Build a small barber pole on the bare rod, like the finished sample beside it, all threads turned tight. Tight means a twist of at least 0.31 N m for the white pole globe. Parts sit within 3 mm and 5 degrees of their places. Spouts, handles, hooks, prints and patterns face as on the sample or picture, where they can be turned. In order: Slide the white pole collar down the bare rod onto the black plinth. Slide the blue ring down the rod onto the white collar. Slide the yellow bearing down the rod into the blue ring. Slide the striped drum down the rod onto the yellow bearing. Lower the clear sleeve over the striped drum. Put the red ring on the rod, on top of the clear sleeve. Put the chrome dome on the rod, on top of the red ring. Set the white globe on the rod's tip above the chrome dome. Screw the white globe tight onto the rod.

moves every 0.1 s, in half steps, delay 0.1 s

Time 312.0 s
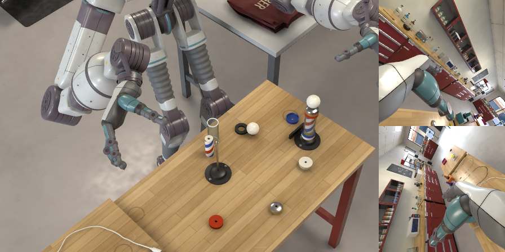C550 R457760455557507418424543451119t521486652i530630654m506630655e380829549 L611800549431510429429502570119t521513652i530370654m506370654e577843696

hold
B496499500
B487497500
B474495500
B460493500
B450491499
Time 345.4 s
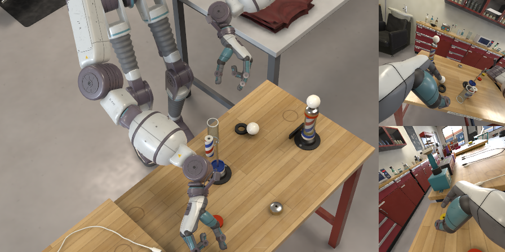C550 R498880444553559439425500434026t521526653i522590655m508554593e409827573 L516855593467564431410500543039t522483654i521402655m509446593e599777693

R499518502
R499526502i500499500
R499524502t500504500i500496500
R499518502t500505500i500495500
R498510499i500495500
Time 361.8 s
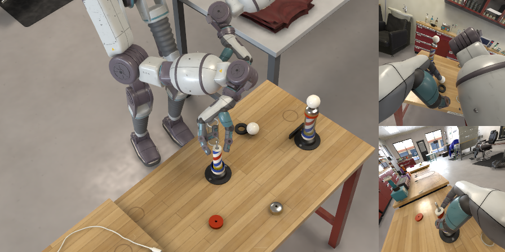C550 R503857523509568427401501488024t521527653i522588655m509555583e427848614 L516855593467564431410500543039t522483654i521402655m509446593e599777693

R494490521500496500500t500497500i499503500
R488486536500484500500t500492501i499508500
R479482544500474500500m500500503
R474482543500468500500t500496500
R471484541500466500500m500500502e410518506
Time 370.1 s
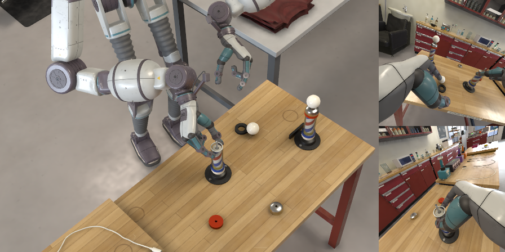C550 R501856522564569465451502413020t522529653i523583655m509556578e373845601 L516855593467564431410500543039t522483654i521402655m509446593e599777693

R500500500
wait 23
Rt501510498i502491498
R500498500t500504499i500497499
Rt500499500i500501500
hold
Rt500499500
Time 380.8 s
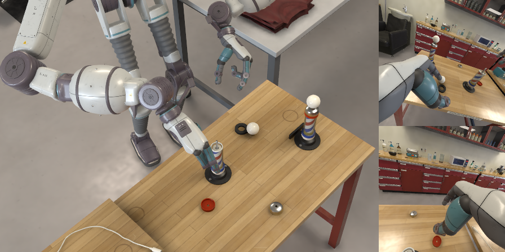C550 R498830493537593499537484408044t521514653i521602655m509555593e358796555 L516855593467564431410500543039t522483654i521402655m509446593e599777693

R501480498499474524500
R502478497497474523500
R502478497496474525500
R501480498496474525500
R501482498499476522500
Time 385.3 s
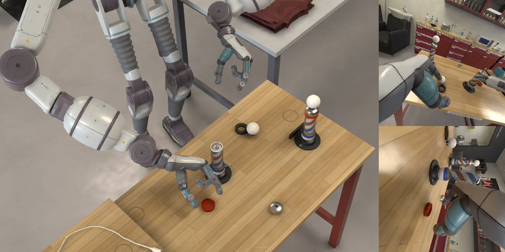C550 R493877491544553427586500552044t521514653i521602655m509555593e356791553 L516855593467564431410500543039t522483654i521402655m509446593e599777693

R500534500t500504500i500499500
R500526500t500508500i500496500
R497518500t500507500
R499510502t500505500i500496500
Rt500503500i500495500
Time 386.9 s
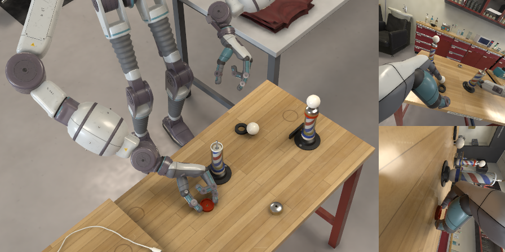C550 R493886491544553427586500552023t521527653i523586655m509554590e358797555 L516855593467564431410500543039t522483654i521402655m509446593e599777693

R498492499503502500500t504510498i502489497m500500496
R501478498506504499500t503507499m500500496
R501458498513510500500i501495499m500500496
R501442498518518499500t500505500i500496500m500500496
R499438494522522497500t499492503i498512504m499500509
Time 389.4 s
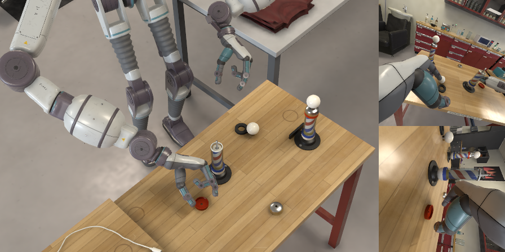C550 R490879492535559427591497541038t521518653i521599655m508555593e353796557 L516855593467564431410500543039t522483654i521402655m509446593e599777693

R496512505494498501500
R495512504496498502500
R495512504496498502500
R495512504496498502500
R495510504496500502500
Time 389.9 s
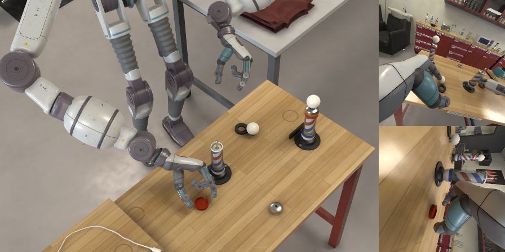C550 R489882493535556425590501543039t521517653i521599654m508555593e352799559 L516855593467564431410500543039t522483654i521402655m509446593e599777693

R499504502497500500500
hold
hold
hold
R499506502501500498500
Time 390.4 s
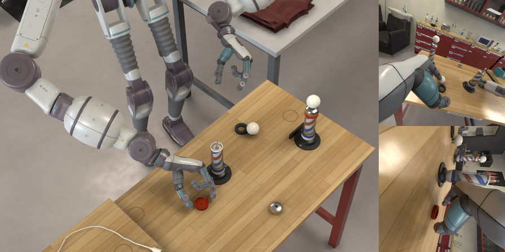C550 R488883493535554424590502543039t521517653i521599654m508555593e352801560 L516855593467564431410500543039t522483654i521402655m509446593e599777693

R497514500
R497518500502500497500
R500516500
R501512498
R501508498
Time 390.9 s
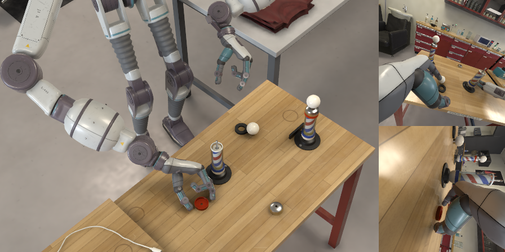C550 R488887493536555425590500543039t521517653i521599654m508555593e352803561 L516855593467564431410500543039t522483654i521402655m509446593e599777693

hold
R497504500
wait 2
R500502500t502503500i501498500
Rt501507500i500495500
hold
Ri501495500
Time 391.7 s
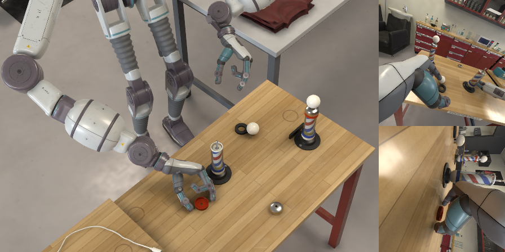C550 R488888493536555425590500543037t520519653i521598654m508555593e353803562 L516855593467564431410500543039t522483654i521402655m509446593e599777693

Rt501503500i501495500
R498504499500500500500t501503500i501495500
Rt501503500
Rt501503500i501495500
Rt501504500
Ri501495500
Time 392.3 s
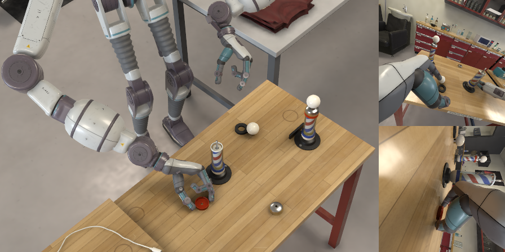C550 R488887493537554425590500543028t520526653i522593655m508554593e353804562 L516855593467564431410500543039t522483654i521402655m509446593e599777693

Rt501504500i501495500
Rt501500500i500499500
Rt501503499i501496499m500500499
Rt501507499i501492499m500499496
Rt501508499i501490499
Rm500500496
Rt501508499i501490499m500500496
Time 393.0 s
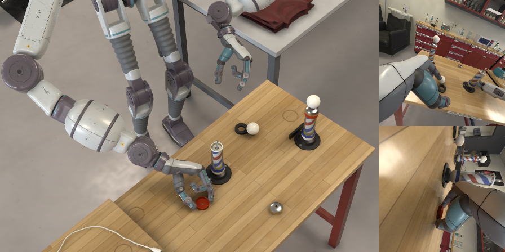C550 R488887493537554425590500543023t521529653i522591655m509554590e353804562 L516855593467564431410500543039t522483654i521402655m509446593e599777693

Rt501509498i501489498m500500496
Rm500500496
hold
Rm500500496
hold
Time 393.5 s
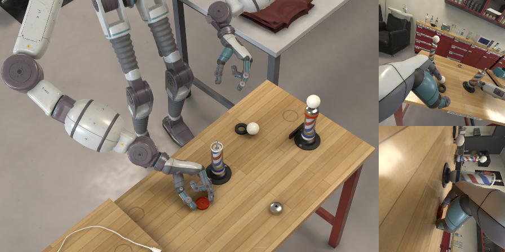C550 R488887493537554425590499543023t521529653i522591655m509554584e353804562 L516855593467564431410500543039t522483654i521402655m509446593e599777693

Rt501509499m500500496
R497504500
R497500500m500501498
R497496500
R500490500
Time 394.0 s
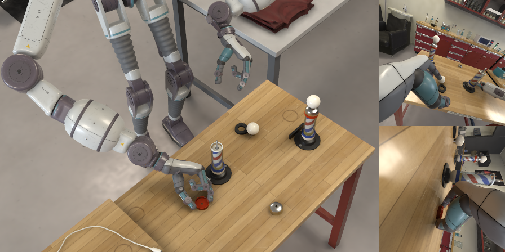C550 R488887493536555425590500543024t521528653i522590655m509555579e353804562 L516855593467564431410500543039t522483654i521402655m509446593e599777693

R502482501
R502480501
R500482500
R501490498
hold
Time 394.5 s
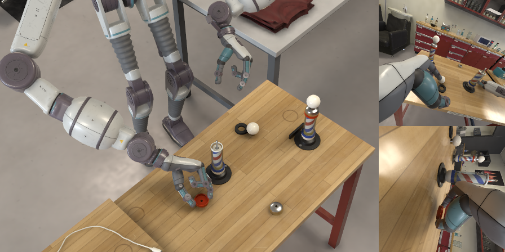C550 R488883493536555425590500543024t521528653i522590655m509555579e351801561 L516855593467564431410500543039t522483654i521402655m509446593e599777693

R500500500
hold
hold
R500498497506506499500
R502496494512512501500
R503494492516518505500
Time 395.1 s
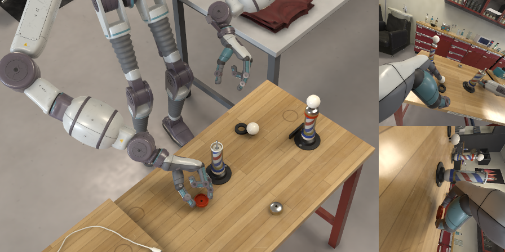C550 R488883493534557425591499541024t521528653i522590655m509555579e351801561 L516855593467564431410500543039t522483654i521402655m509446593e599777693

R504492491518522506500
R504490491521522506500
R504490491521522506500
R504490488521522506500
R503494490521522506500
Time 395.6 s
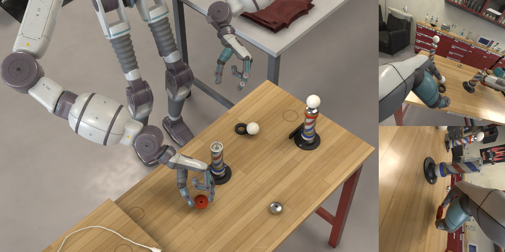C550 R488881491516571432598498522024t521528653i522590655m509555579e355799558 L516855593467564431410500543039t522483654i521402655m509446593e599777693

R501492488522524504500
R503494490523524500500
R504492488523524500500
R501494488522524501500
R501494488522524501500
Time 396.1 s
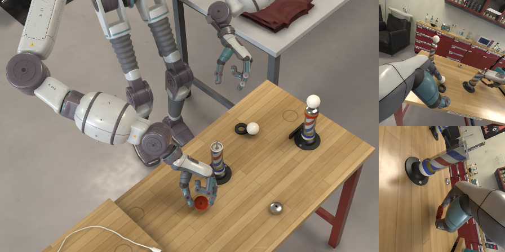C550 R488880488503583444600498502024t521528653i522590655m509555579e360798555 L516855593467564431410500543039t522483654i521402655m509446593e599777693

R503496490523524500500
R503494490522526497500
R501494488522526494500
R498496489523524493500
R498494489523524493500
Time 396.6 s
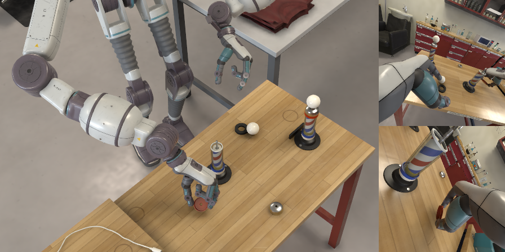C550 R488879486493593464598499478024t521528653i522590655m509555579e365798554 L516855593467564431410500543039t522483654i521402655m509446593e599777693

R500494490522526494500
R500498490520526493500
R498498489521526489500
R496498489521526489500
R496498492521526489500
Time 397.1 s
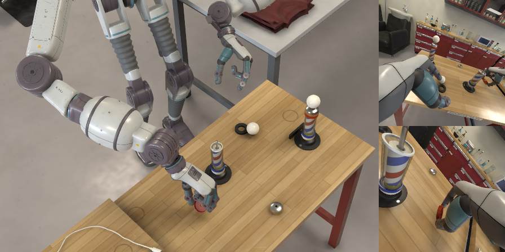C550 R488878484495599489588499453024t521528653i522590655m509555579e368800554 L516855593467564431410500543039t522483654i521402655m509446593e599777693

R498500493520526487500
R496500492519526485500e498504503
R496500492519526485500
R494500491518526483500
R495502496516526482500
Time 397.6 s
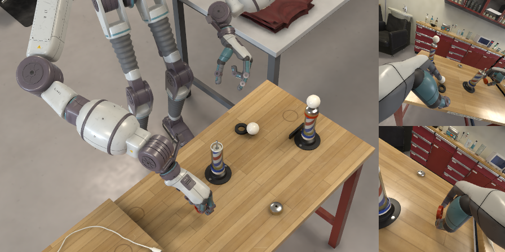C550 R488878483508599508574499433024t521528653i522590655m509555579e368801555 L516855593467564431410500543039t522483654i521402655m509446593e599776693

R494500495515526481500
R495502496516526479500
R495502496516526479500
R494504498513526480500
R492504497511528478500
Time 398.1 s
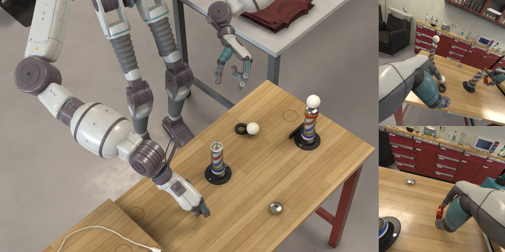C550 R487878482527595518557499418024t521528653i522590655m509555579e365806559 L516855593467564431410500543039t522483654i521402655m509446593e599776693

R493504500511528478500
R493504500510526477500
R493506500508526476500
R494506501508526476500
R496506502507528475500e486536535
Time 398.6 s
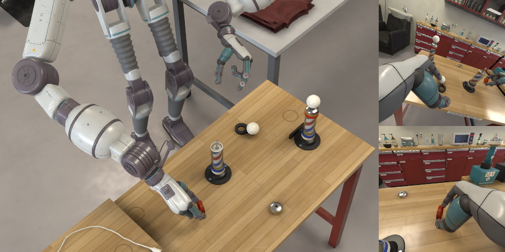C550 R486879482552584517532499405024t521528653i522590655m509555579e360813566 L516855593467564431410500543039t522483654i521402655m509446593e599776693

R498506503504528475500
R496508505504526475500
R496506505502526474500
R495510504502528474500
R498512506499528474500
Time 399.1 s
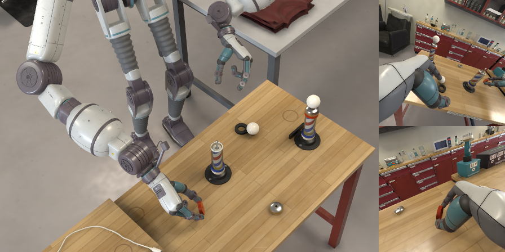C550 R486879482573568505507499400024t521528653i522590655m509555579e357825578 L516855593467564431410500543039t522483654i521402655m509446593e599777693

R498510506497528475500
R498510506497528475500
R498512506497526475500
R498512506497524478500
R499510504498520483500
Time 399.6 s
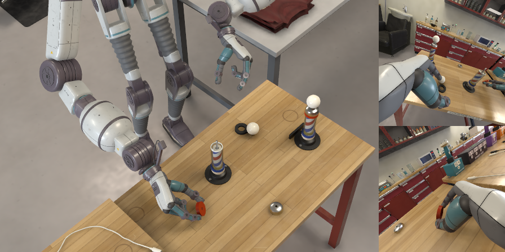C550 R486881482586549485483500401024t521528653i522590655m509555579e367844601 L516855593467564431410500543039t522483654i521402655m509446593e599777693

R500506503497512490500
hold
hold
R503500500500502500500
hold
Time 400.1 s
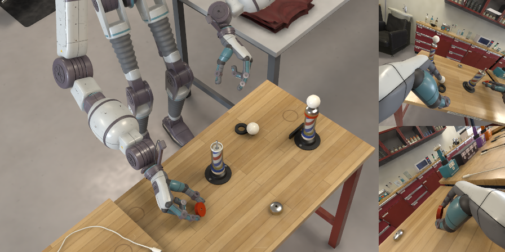C550 R486882482587544478475500403024t521528653i522590655m509555579e375850611 L516855593467564431410500543039t522483654i521402655m509446593e599777693

hold
R500506500
R500514500i501491499m500501500
R497516500t501509499i501492499
R496514502
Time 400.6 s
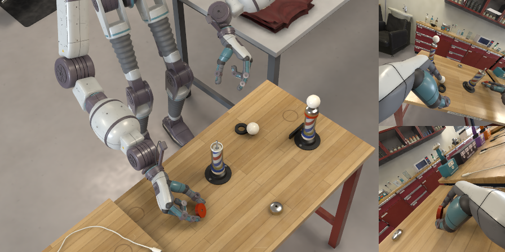C550 R486884482587544477475500403024t521528653i522590655m509555579e377851612 L516855593467564431410500543039t522483654i521402655m509446593e599777693

R493514502t501508499
R490512503
R490510503i501492499
R492510501
hold
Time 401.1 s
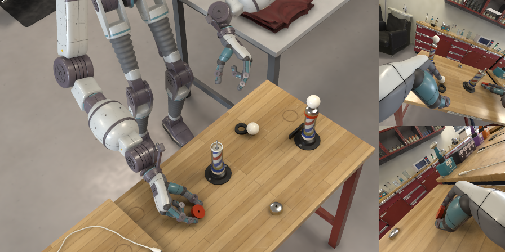C550 R484886483587544477475500403024t521528654i522590655m509556579e376851612 L516855593467564431410500543039t522483654i521402655m509446593e599777693

hold
hold
Rt499504499i500496499
Rt500499500i500499500
Ri500501500
Rt500499500
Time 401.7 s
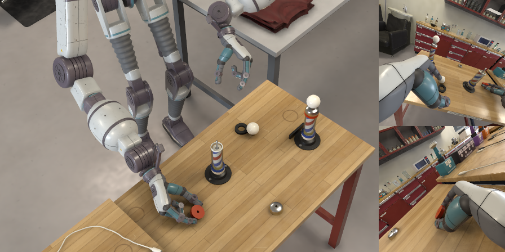C550 R483887483587544477475500403026t523527654i522591655m509556579e375851612 L516855593467564431410500543039t522483654i521402655m509446593e599777693

Rt500499500i500501500
Ri500501500
Rt499494500i499505500m500500501
Rt499489500i500509500m500499506
Rt498487499i499511499m500498509
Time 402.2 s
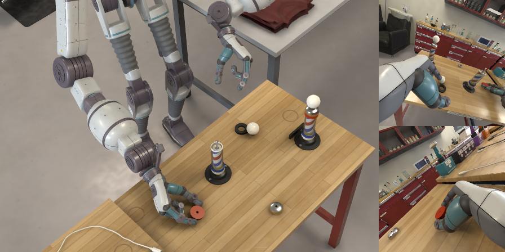C550 R483887483587544477475500403031t523524654i521594655m509556579e375851612 L516855593467564431410500543039t522483654i521402655m509446593e599777693

Rt498489499i500508499m500498509
Ri500501500m500500507
Ri500496501m500501505
Rt498499500
R499500502t498501500i500497500m500500502
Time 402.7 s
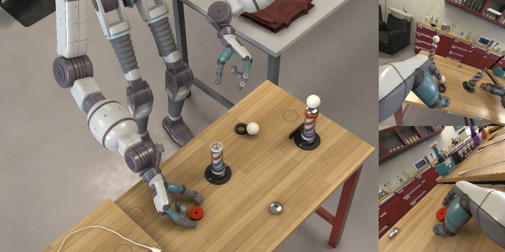C550 R483887483587544477475500403045t522512653i521602655m509554591e375851612 L516855593467564431410500543039t522483654i521402655m509446593e599777693

R497500500t499504500
R497500500t500509500i501495499m500500497
R497500500t500510500i501494500m500499496
Rt500509500i501494500
Rt499498500i499503500m500500503
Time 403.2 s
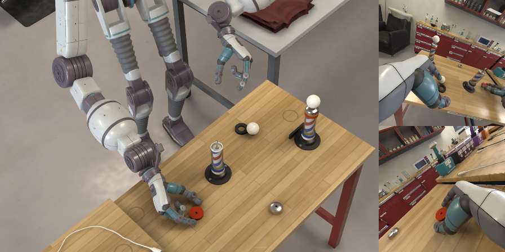C550 R483887483587544477475500403033t522521653i522594654m509554589e375851613 L516855593467564431410500543039t522483654i521402655m509446593e599777693

Ri499505500
hold
R500500500t500496500
R500500500502500504500
R501500498504498511500
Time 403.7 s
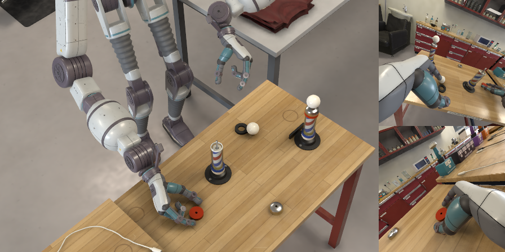C550 R483887483587544478475500403039t522517653i521598655m509554593e375851613 L516855593467564431410500543039t522483654i521402655m509446593e599777693

R502502497505498514500
R504502498506500515500t499500500e498494486
R503504500505500514500i500501500
hold
Rt498501500
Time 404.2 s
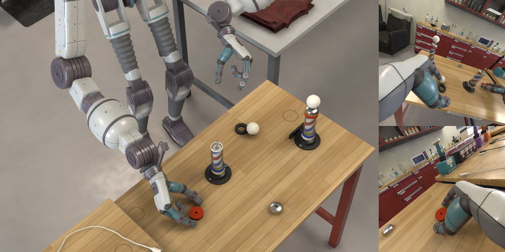C550 R483887483582554480475501403040t522516653i522598655m509554593e374849610 L516855593467564431410500543039t522483654i521402655m509446593e599777693

Ri499501500
hold
Rt498504500i499497500
R500504500t499505500i500495500
hold
R500504500t499504500i500495500
Rt499504500i500495500
Rt499504500
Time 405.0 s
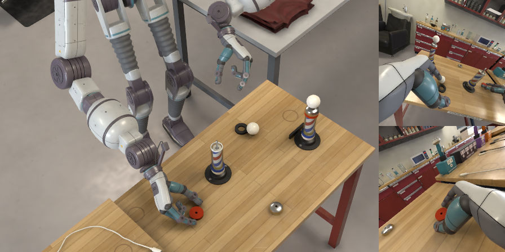C550 R483887483581555480476501403034t523520653i522594655m509554593e374849609 L516855593467564431410500543039t522483654i521402655m509446593e599777693

Rt499504500i500495500
Rt499504500i500495500
Rt499504500i500495500
Rt498504500i500495500
Rt499501500i500499500
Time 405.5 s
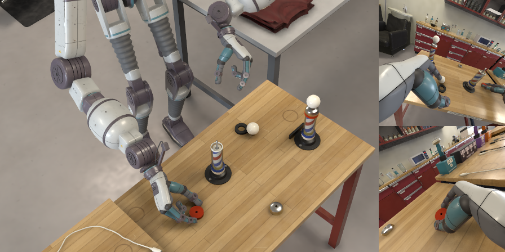C550 R483887483581555480476501403027t523524653i522588655m509554593e374849609 L516855593467564431410500543039t522483654i521402655m509446593e599777693

R498500499t499504499i500496499m500500499
R498498499t499508498i501493498m500500496
R500492500t499510498i501491498
R500484500t500509499m500500496
R500480500t501509499i501491499m500500496
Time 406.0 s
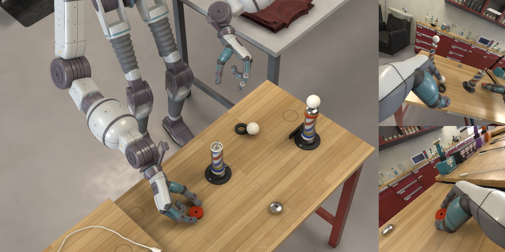C550 R483886483581555480476501403024t521526653i523586654m509554590e374849609 L516855593467564431410500543039t522483654i521402655m509446593e599777693

R500480500m500500496
R500488500t500507499i501492499m500500496
R500494500t500505499i501495499m500500496
Rt499496501i499504501m500500508
Rt499498502i499503502
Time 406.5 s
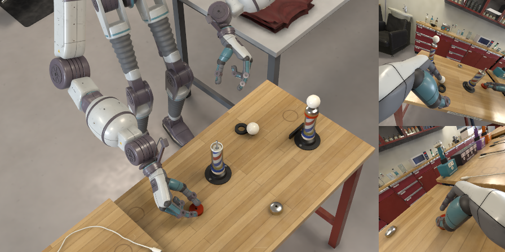C550 R483882483581555480476501403009t522536652i524576653m509554584e373849609 L516855593467564431410500543039t522483654i521402655m509446593e599777693

Rt499500502i499501502
Rt500504501
Rt500507500i501494500
Rt500507500i501494500
Rt500507500i501494500
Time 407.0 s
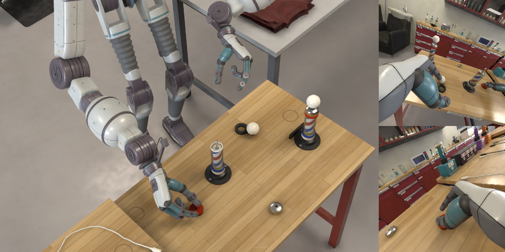C550 R483882483581555480476501403010t521536654i523578655m509554593e373849609 L516855593467564431410500543039t522483654i521402655m509446593e599777693

Rt500506500i501494500
Rt500506500i501494500
Rt500506500i501494500
Rt500499500i500503500
R500502500500498497500t500494499i499508499
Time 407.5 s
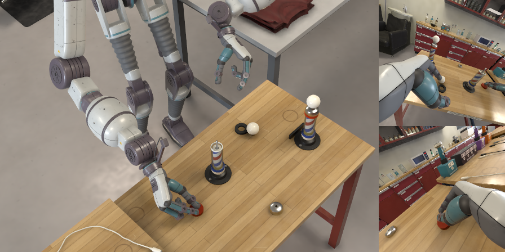C550 R483882483581555480476501403000t522547654i525568656m509554593e373849609 L516855593467564431410500543039t522483654i521402655m509446593e599777693

R499502502500496497500t500490499i498515500
R499502502500494497500t500488500i498514499
R500502503500492497500t500488500i498512499
R499504504500492497500t500488500i499510499
R499504504501492496500t500488500i499510499
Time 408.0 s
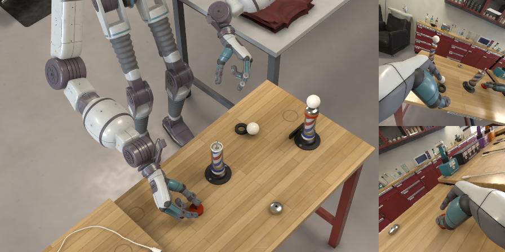C550 R483882483583553483480501402014t522535653i523583655m509554593e369847606 L516855593467564431410500543039t522483654i521402655m509446593e599777693

R498502503501494496500t500488500i499511500
R499502502501494496500t500490500i499509500
R500502503498492496500
R500502503498492496500
R498502503501492496500
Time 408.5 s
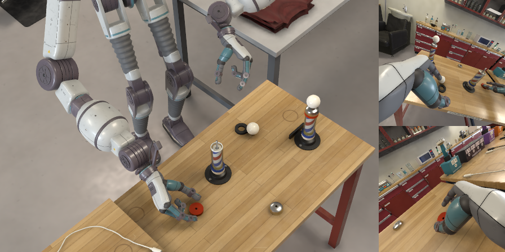C550 R483883484586550488485502401035t521520653i522596655m509554593e363843602 L516855593467564431410500543039t522483654i521402655m509446593e599777693

R499502504501492496500
R498502503500494497500
R500504503500496497500
R500510500
R500516500500498500500
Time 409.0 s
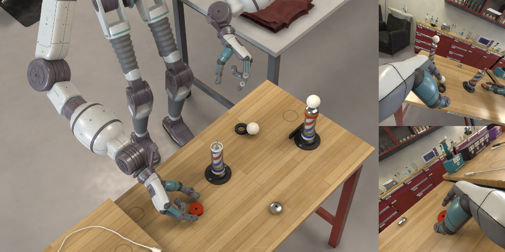C550 R483884486588547493492501400038t521518653i521598655m509554593e358839597 L516855593467564431410500543039t522483654i521402655m509446593e599777693

R499520502
R500514500
hold
hold
Ri500501500
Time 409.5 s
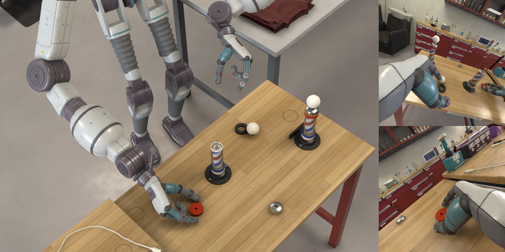C550 R483887486588547494493501400038t522518653i522598655m509554593e359838595 L516855593467564431410500543039t522483654i521402655m509446593e599777693

hold
Rt500504500i500498500
Rt499506500i499495500
R499502502
Ri500495500
Rt499504500i500495500
Ri500495500
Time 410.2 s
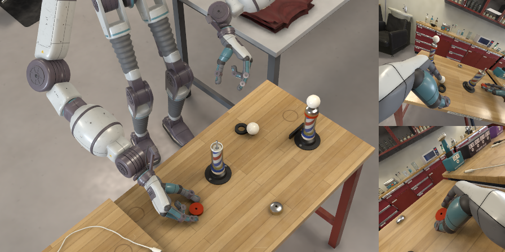C550 R483887486588547494493501400031t522523653i522593655m509554593e359838596 L516855593467564431410500543039t522483654i521402655m509446593e599777693

Rt499504500i500494500
Rt499504500i500494500
Rt499504500i500494500
Rt499502499i500497499
Rt500505499i501494499m500500497
